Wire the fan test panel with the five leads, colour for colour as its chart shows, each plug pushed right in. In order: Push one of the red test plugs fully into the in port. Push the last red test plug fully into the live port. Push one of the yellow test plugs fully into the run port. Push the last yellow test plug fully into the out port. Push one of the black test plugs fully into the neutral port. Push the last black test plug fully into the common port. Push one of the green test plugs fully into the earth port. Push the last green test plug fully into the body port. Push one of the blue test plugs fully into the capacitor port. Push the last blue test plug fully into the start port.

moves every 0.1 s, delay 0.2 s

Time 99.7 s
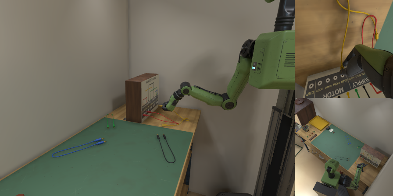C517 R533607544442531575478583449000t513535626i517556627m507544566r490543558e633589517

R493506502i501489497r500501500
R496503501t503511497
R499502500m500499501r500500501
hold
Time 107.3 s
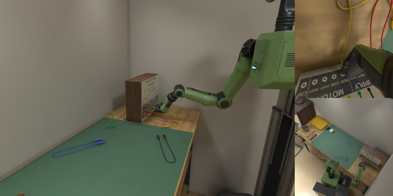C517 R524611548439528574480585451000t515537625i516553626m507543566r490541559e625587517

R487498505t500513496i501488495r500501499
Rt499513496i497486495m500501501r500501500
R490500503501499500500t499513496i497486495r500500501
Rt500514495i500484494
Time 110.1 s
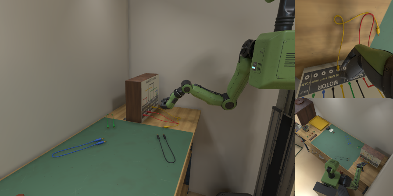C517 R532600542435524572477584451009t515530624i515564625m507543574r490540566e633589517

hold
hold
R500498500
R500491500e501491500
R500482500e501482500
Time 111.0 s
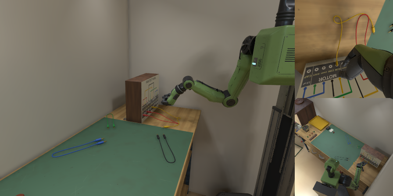C517 R533591542435523572477585452009t515530624i515564625m507543574r490540566e635580518

hold
R500499500
hold
hold
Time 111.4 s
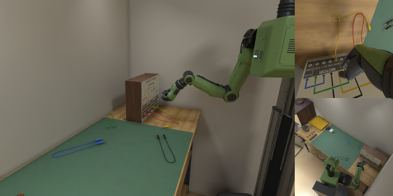C517 R533586542435523572477585452009t515530624i515564625m507543574r490540566e635576517

hold
B500500501
B499500507
B498500518
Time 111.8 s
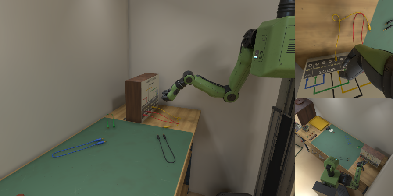C517 R533586542435523572477585452009t515530624i515564625m507543574r490540566e635576517

B497500532
R500500499 B496500545
R499500498 B494500556
R499500498500499500500 B493500565
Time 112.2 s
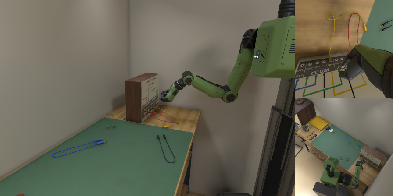C517 R529585534431523568480585450009t515530624i515564625m507543574r490540566e632576516

R500499499 B493500572
B493499578
B492499581
B492499582
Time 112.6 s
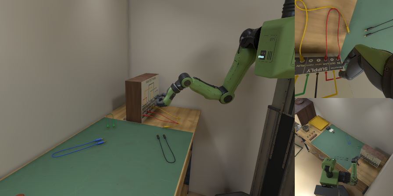C517 R516585503417523551491585447009t515530624i515564625m507543574r490540566e621576508

B492499580
B492499577
B492499571
B494500563
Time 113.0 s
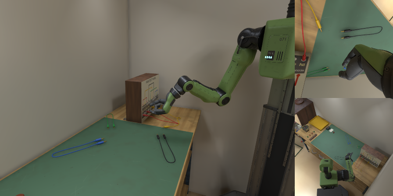C517 R511585473409523533502585447009t515530624i515564625m507543574r490540566e613576500

B495500554
R500500500500500500500 B496500544
B497500532
R500500501 B498500518
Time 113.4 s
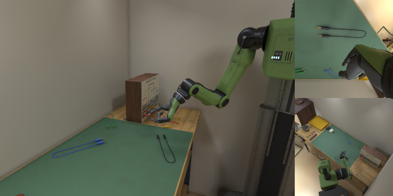C517 R511585446404523517511585448009t515530624i515564625m507543574r490540566e607576490

hold
R500500501
hold
hold
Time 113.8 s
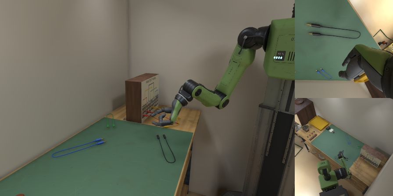C517 R512585440404523512514585449009t515530624i515564625m507543574r490540566e606576487

hold
R496506510497503503500
R492513523494506505500
R489520536490508508500
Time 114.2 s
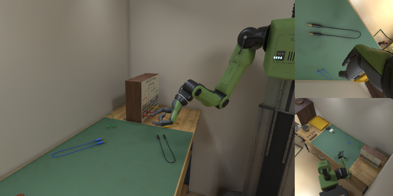C517 R512585440403523513513585448009t515530624i515564625m507543574r490540566e606576487

R488521543486507509500
R490522546484505509500
R494519544483502507500
R499516541481498505500
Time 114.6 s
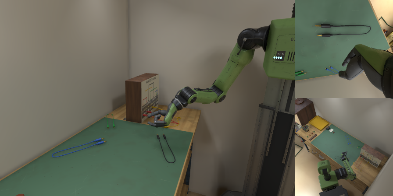C517 R508593455403515520498576435009t515530624i515564625m507543574r490540566e608573503

R502513537480495502500
R507510533480493498500
R510508529481491495500
R515506524482489492500
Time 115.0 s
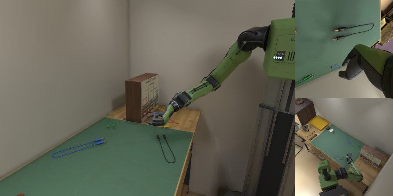C517 R508600473402515511498553415009t515530624i515564625m507543574r490540566e609556531

R518505520483488489500
R522503517484487486500
R523501516486488484500
R524500514488488482500
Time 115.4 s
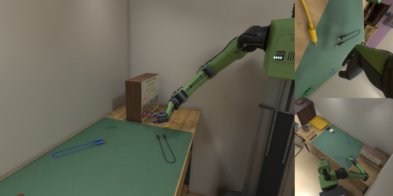C517 R514603481404527493516533407009t515530624i515564625m507543574r490540566e607544541

R524499511489489482500
R521498509492491485500
R516498506495494489500
R509499503497496493500
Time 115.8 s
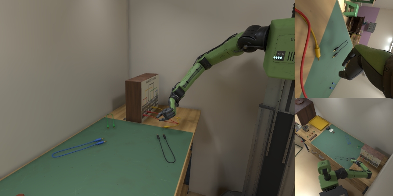C517 R524604485416546472537510408009t515530624i515564625m507543574r490540566e602529548

R503499501
R500499500500500500500
R500499500
hold
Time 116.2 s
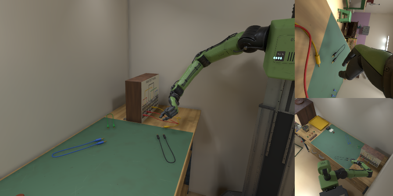C517 R528603486422552466542503409009t515530624i515564625m507543574r490540566e599525549

R500501501
R502504503498502499500
R504508506497504497500
R507512509495506496500
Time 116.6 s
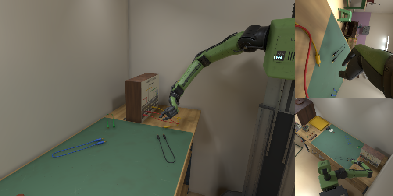C517 R528604487421552466541504409009t515530624i515564625m507543574r490540566e600525549

R509515511494507496500
R511517511493507495500
R511517511493507495500
R512518509493508495500
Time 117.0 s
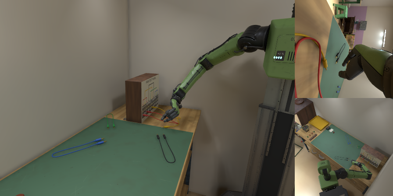C517 R531609490422554469534494406009t515530624i515564625m507543574r490540566e604530548

R512519508494508495500
R509518505497508498500
R504516502500507501500
R501513499501506502500
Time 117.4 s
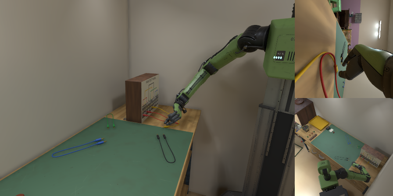C517 R536617494422556472522484404009t515530624i515564625m507543574r490540566e612538547

R500509498501504501500
R500505499501502501500
hold
Rt506500501
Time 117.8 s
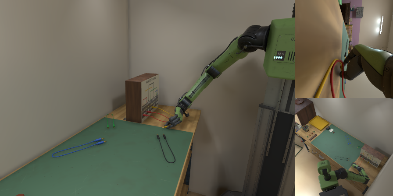C517 R536621494419554478516485402008t511530624i515564625m507543574r490540566e616543544

Rt507499501
Rt508499501
Rt510499501
Rt509501501i500499500
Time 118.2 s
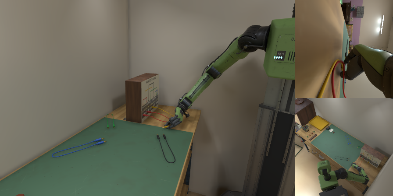C517 R536621494418554479516486402008t510530624i515564625m507543574r490540566e617544544

R499501501t506505500i500496500
R499502501500501499500t505506500
Rt505506500i500495500
R499502501t506506500i501495500
